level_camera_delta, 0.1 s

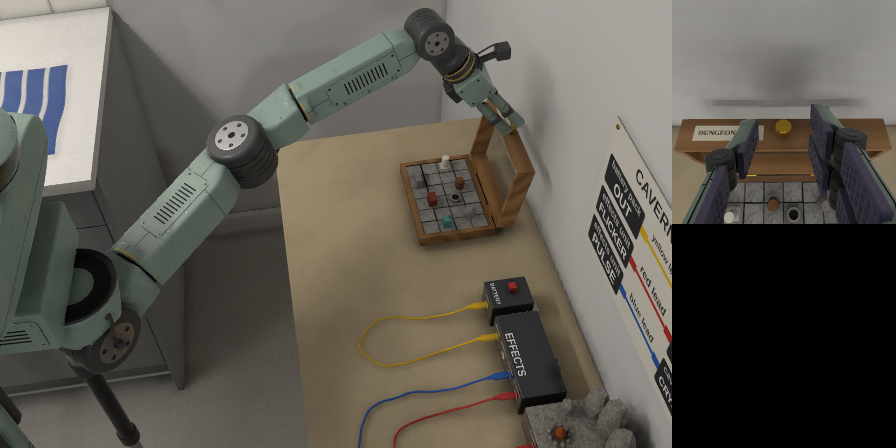R 257 954 1093, 60 79 7, 12 0 -99, 40. Camera 1976, -4 75 66, 100 6 0

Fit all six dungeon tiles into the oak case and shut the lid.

R502503501500499499500
